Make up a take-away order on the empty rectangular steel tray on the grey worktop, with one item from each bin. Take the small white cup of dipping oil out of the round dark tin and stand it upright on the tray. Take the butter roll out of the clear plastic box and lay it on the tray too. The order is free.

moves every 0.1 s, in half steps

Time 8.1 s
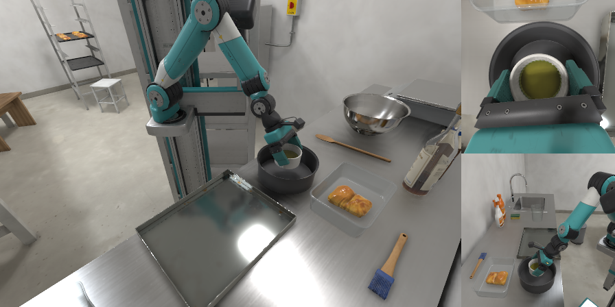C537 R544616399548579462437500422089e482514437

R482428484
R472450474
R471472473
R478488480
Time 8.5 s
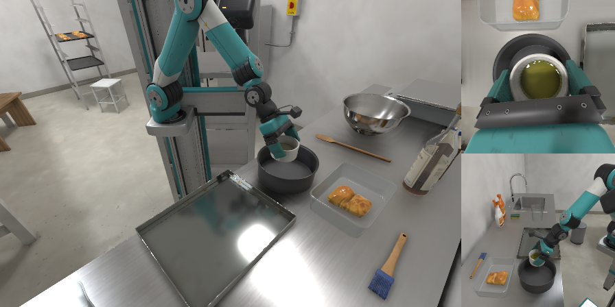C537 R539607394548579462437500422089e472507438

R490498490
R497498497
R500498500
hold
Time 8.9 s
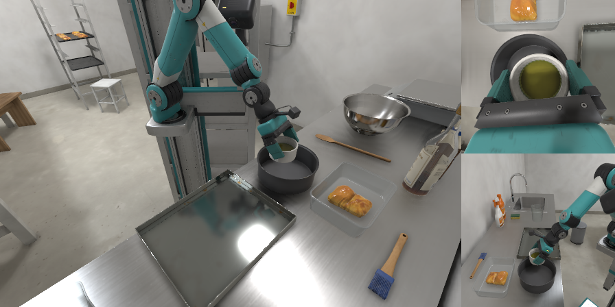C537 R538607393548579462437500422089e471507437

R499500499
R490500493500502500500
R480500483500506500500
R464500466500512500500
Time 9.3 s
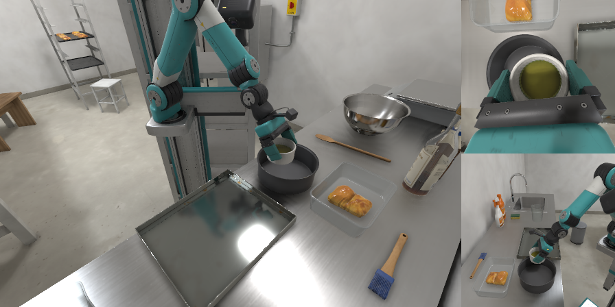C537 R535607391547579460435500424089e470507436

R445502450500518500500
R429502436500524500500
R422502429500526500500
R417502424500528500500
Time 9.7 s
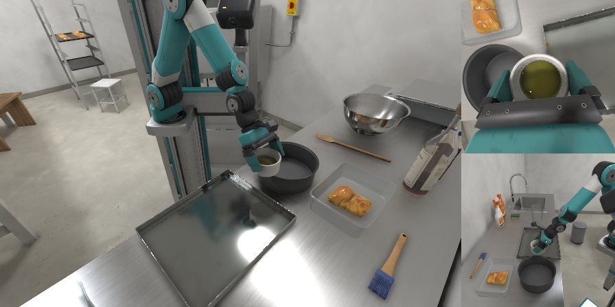C537 R519608376539579453423501437089e465506432

R416504423500530500500
R416504426499528501500
R417504427499526501500
R414502424500528500500
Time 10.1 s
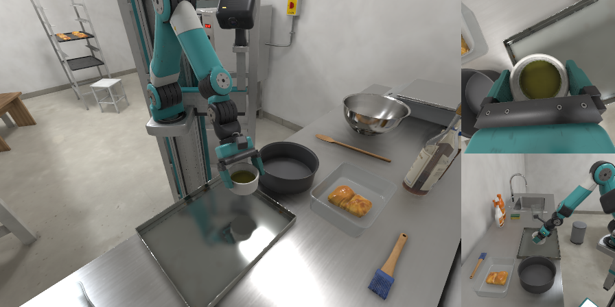C537 R501609360528579445411500454089e460506425

R419502426500528500500
R416502426500528500500
R419506428500528500500
R420510427499528501500
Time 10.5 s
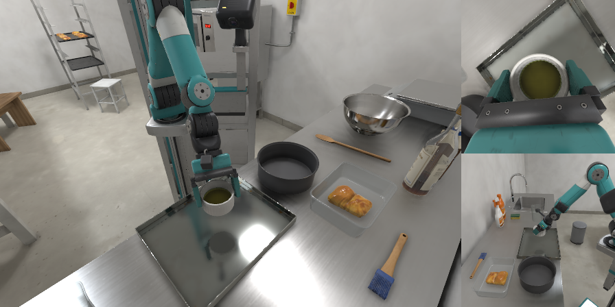C537 R483610343516579441403501475089e454508417

R423518427499528501500
R433536440500522500500
R447556454500516500500
R466570471500512500500
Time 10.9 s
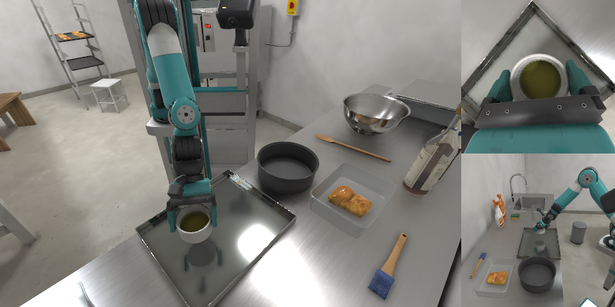C537 R469620331507579439401500490089e452515405

R482574487
R493560499500502500500
R500538503
R503526503
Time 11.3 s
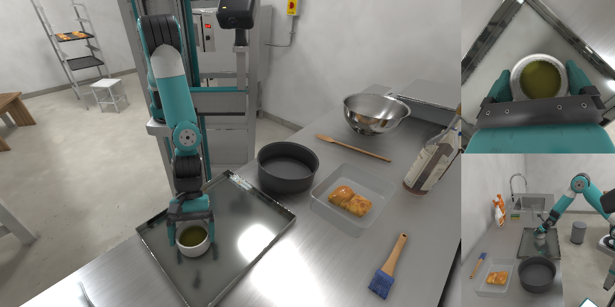C537 R467632330506579439400500492089e454523397

R501520501
hold
R499502501
R499502501500500500500
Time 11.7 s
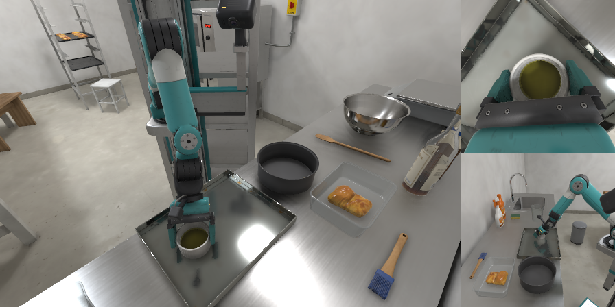C537 R467633330505579439400500491089e455525396

hold
R500502500500500500510
hold
hold
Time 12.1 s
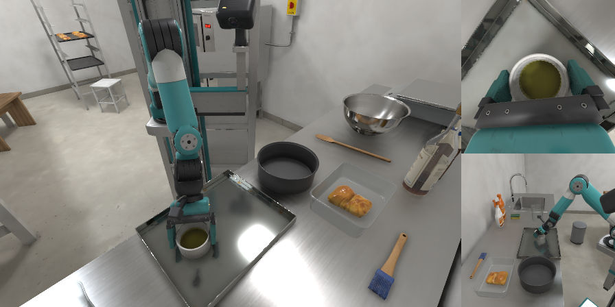C537 R467633330505579439400500491094e455525396

hold
R500488506
R498474510
R500458514
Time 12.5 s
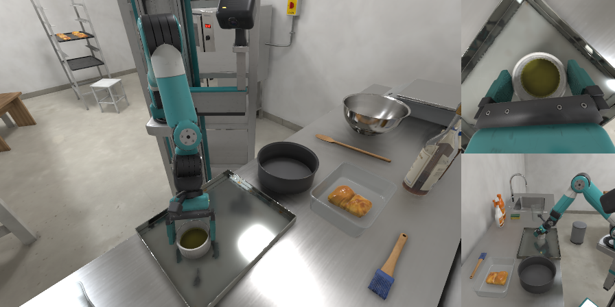C537 R467630331505579438400500491094e454523398

R501446518
R505428526
R517416531501496501500
R546426539504492501500
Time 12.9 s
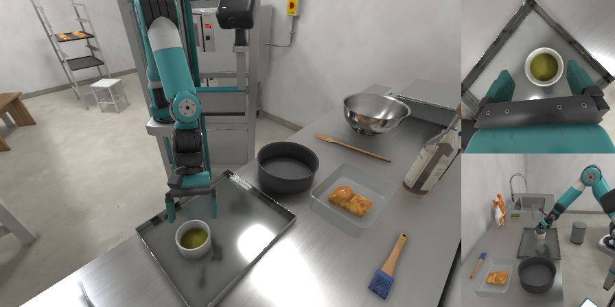C537 R470614337506579439401500489094e452512409

R575446542506488503500
R593470538506484503500
R603486534506484503500
R606496531507484501500
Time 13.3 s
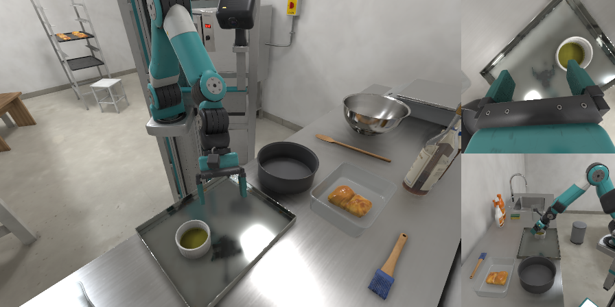C537 R491608346511582444402498478094e458509418

R607498529507482501500
R606498531506482503500
R607498532506482503500
R606496531507482501500
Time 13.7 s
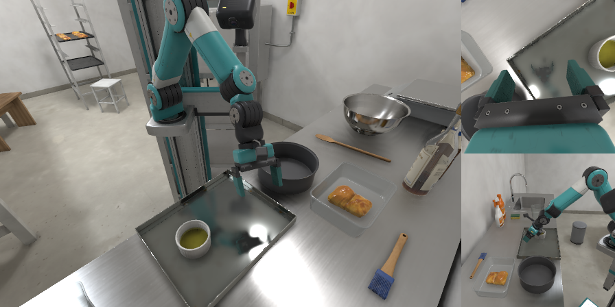C537 R515607352517585449406498465094e467512421

R604496529507482501500
R606496531506482503500
R606498531506482503500
R607498532507482501500
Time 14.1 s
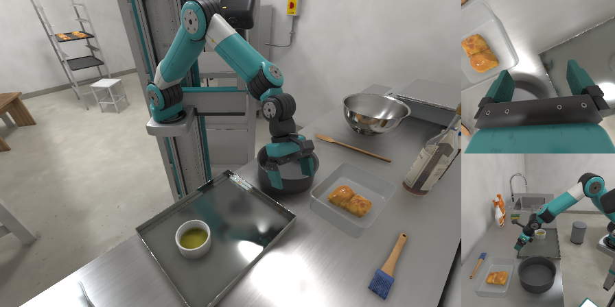C537 R538607359521587456412498453094e477517422

R607496532507482501500
R607496532507482501500
R606498531507482501500
R607502527504484501500
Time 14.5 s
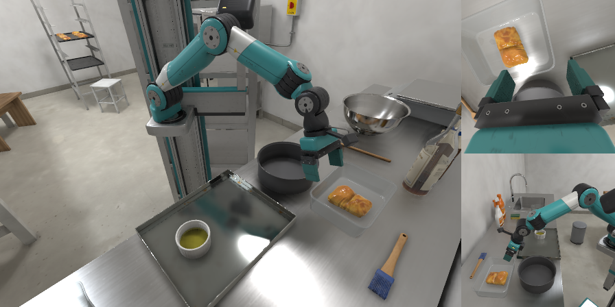C537 R561606366525590464419499442094e489527423

R603508522504484501500
R590526518504486501500
R572540511503488500500
R542540503503494500500
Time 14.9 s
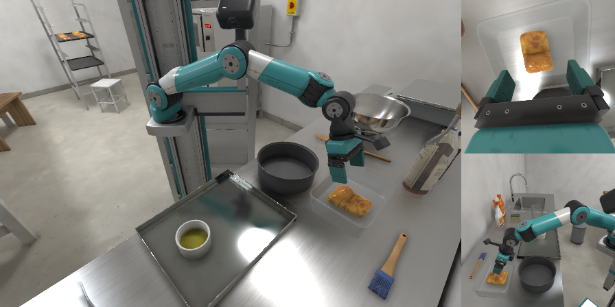C537 R579612369526591469425500434094e500544422

R520530497501498499500
R506516497
hold
hold
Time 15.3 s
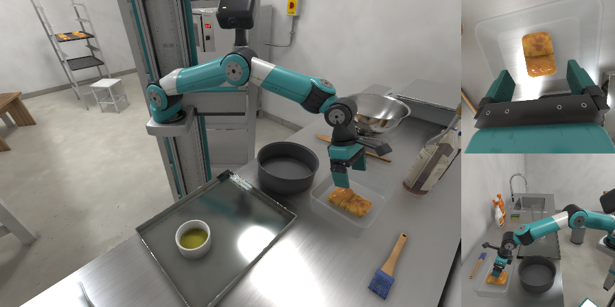C537 R580615369527591470425500434094e502548422

R500500500
hold
hold
R503510497
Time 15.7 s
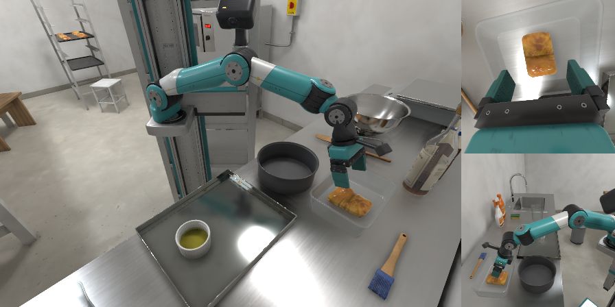C537 R581615369527591469425500434094e502548422

R504522493
R507540487
R510550485
R510558485
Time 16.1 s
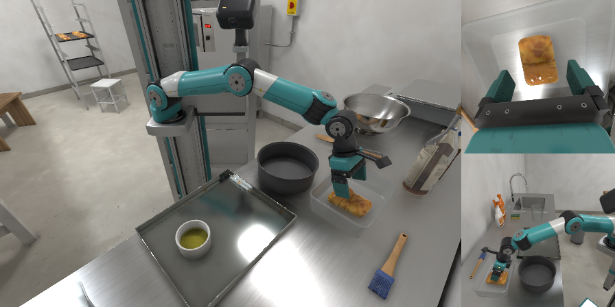C537 R582625366527591470425500434094e504556420

R511554486
R510548487
R507540490
R506530494
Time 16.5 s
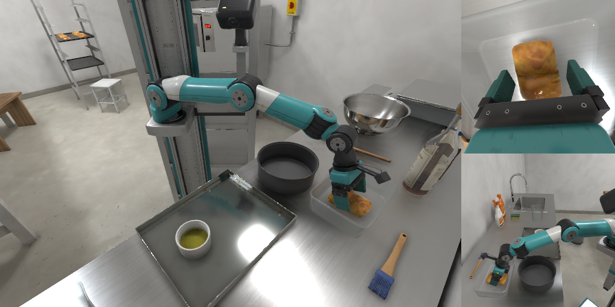C537 R584635364527591470425500434094e506568418

R504522496
R503510497
hold
hold
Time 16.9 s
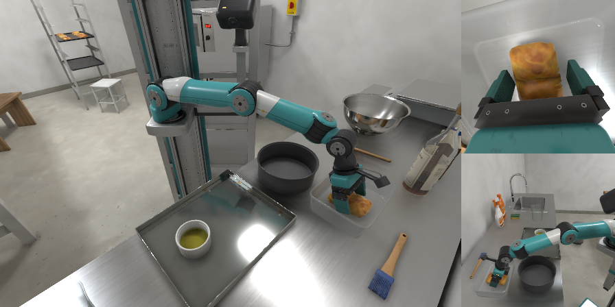C537 R585637363527591470425500434094e507572417

R500498500500500500469
hold
hold
R500500500
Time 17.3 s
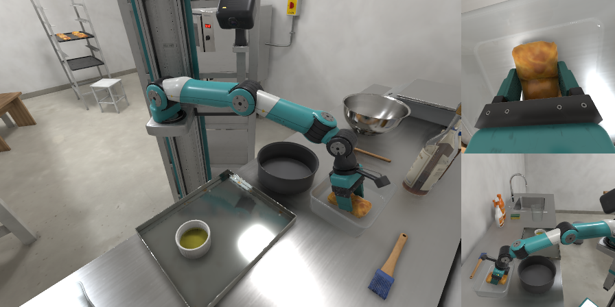C537 R585637363527591470425500434064e507572417

hold
hold
R500490500
R499474501
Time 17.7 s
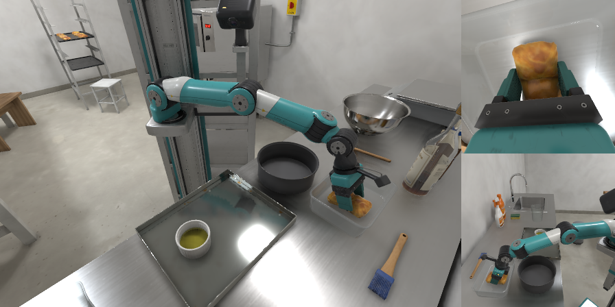C537 R585635363527591470425500434064e506571417

R496450504
R493432507
R493414507
R486410506
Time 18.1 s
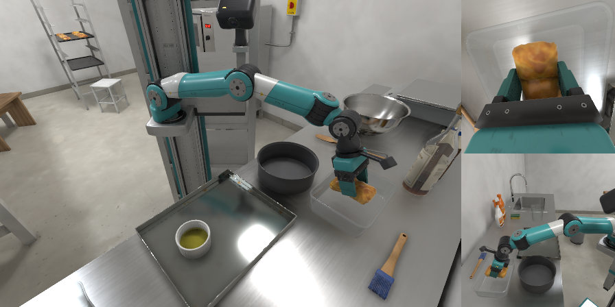C537 R583620365527591470425500434064e505560419

R470426501
R458452497
R459476495
R470490498
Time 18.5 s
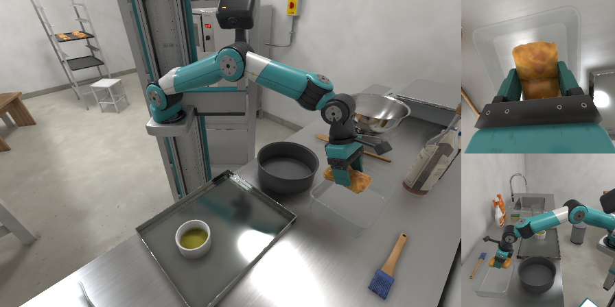C537 R575611364527591470425500434063e499544419

R484498498
hold
hold
hold
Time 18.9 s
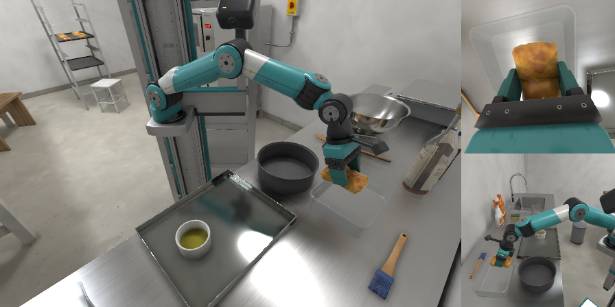C537 R574610364527591470425500434063e498542419

R487500498500502500500
R470502495500504500500
R444502488500508500500
R421504485500510500500
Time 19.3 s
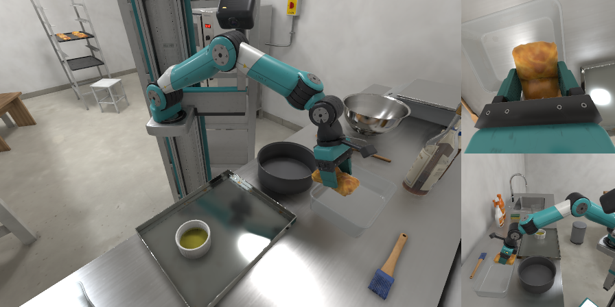C537 R565611362526591468422500437063e494537419

R403502481500512500500
R394504478500514500500
R387506476500516500500
R388506478501516501500
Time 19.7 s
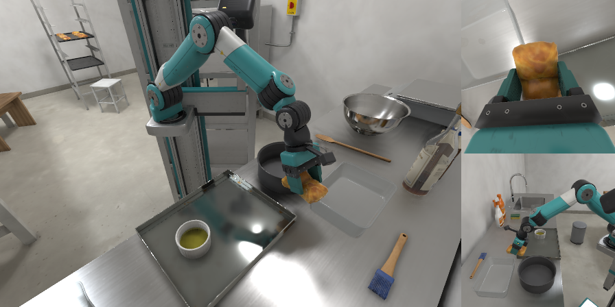C537 R542612357523591466416501446063e483525418

R391504478501516501500
R391506478500514500500
R389510475499514501500
R393516473500516503500
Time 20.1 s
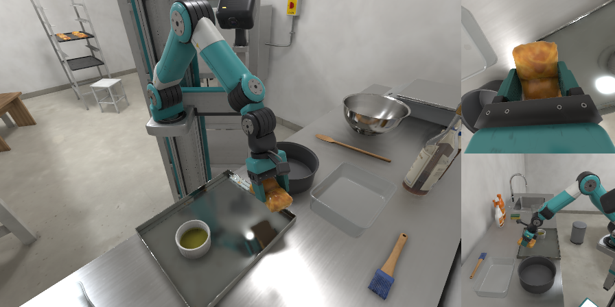C537 R518614352518591463410500456063e472517415

R407536479501514501500
R422556484500510500500
R449570491500506500500
R469576497500504500500
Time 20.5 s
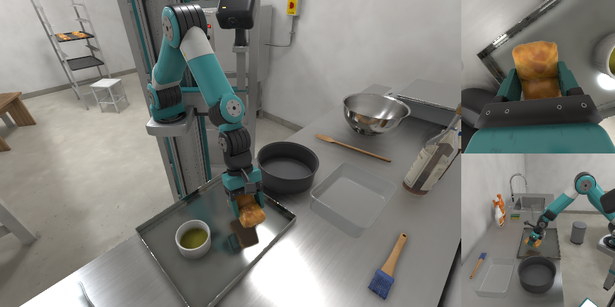C537 R503627349516591463408501462063e467519409

R486564500
R493544501
R499528501
R500520500
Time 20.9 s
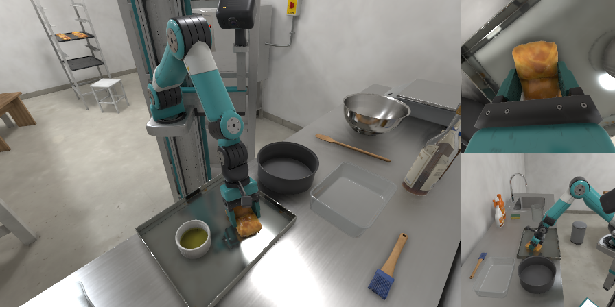C537 R502636349516591462407500462063e470525404

hold
hold
hold
hold
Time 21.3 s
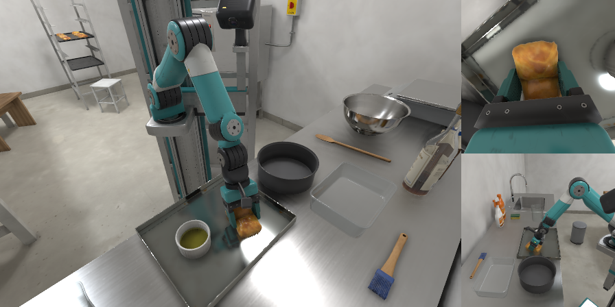C537 R502637349516591462407500462063e470526404

R500500500500502500531
hold
hold
hold
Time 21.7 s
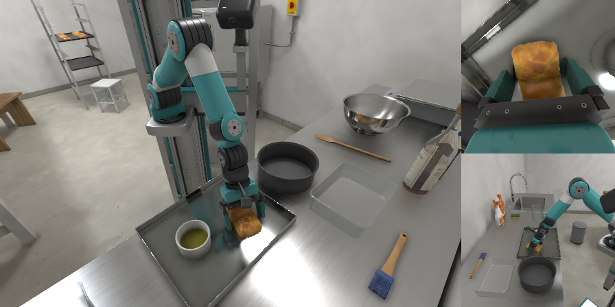C537 R502637349515591462407500463094e470526404

R500494503
R500484506
R497464511
R493440515
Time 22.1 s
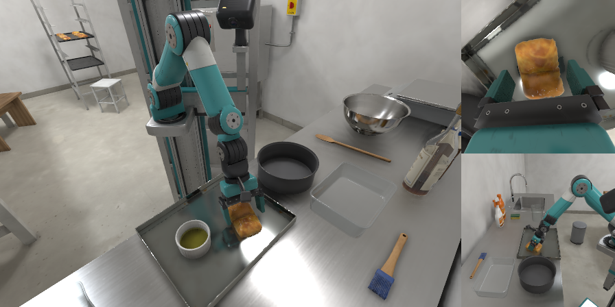C537 R501631351515591462407500463094e469523406

R488422525496500499500
R485412537489500497500
R485418539483500494500
R485428537482500493500
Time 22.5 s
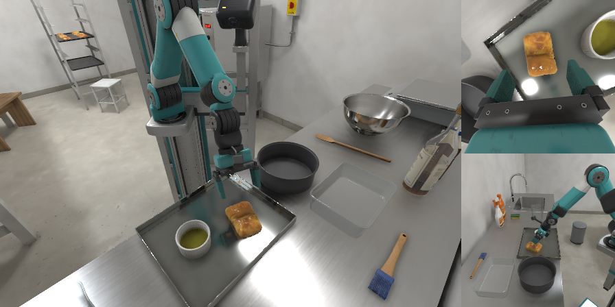C537 R498613359519587454407500463094e462510419

R487448530486500494500
R493466521490500496500
R497484508
R499494504
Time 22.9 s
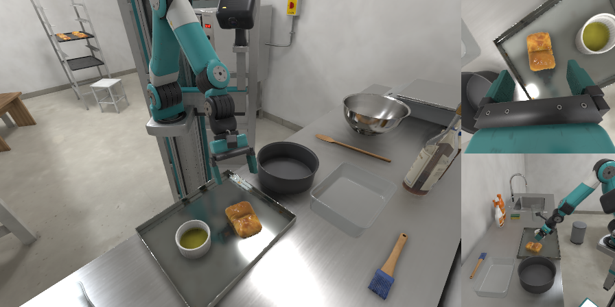C537 R497606363521583448407500463094e457504427

hold
R500500500
hold
hold
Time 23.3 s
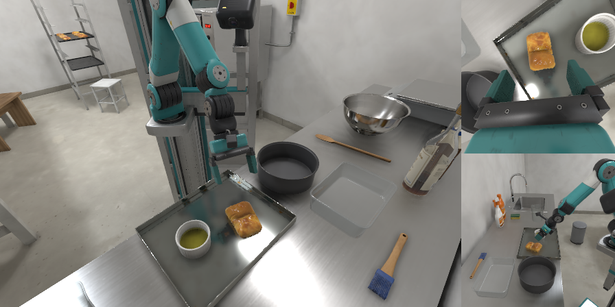C537 R497606363521583448407500463094e457504427

hold
hold
hold
hold
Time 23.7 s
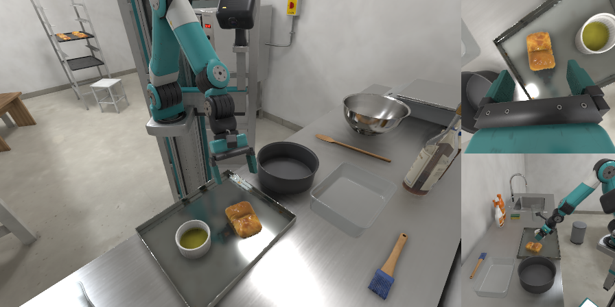C537 R497606363521583448407500463094e457504427

hold
hold
hold
hold
